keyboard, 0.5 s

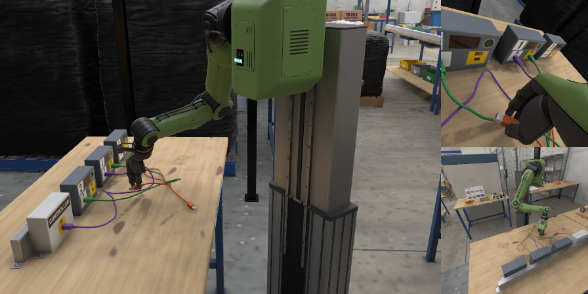R -286 582 1238, 5 100 -7, -49 8 87, 10, tips 14 33 124, 25 57 126, 7 59 125, -10 42 56. Base. Camera 645, -1 35 94, 100 2 0

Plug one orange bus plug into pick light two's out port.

> a35 w34 i4 e30 j6 x10 thumb 2 0 0 ring 0 2 -1
